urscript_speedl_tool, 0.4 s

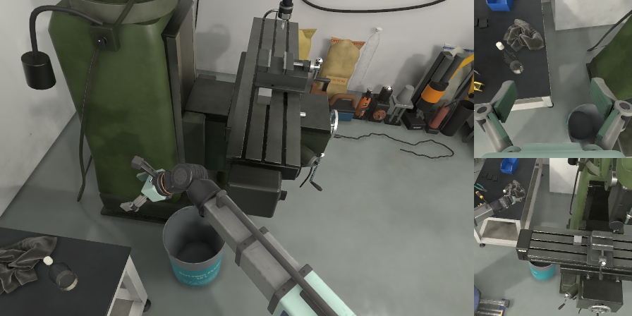R -251 776 523, -78 60 17, 21 0 98, 96. Base. Camera 1778, 6 75 66, 100 -8 0

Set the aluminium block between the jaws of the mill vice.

speedl(in_tool([0.025, 0.161, -0.176, 0.03, -0.02, -0.03]), a=5)
rq_move(0)
set_base([0.000, 0.000, 0.000])
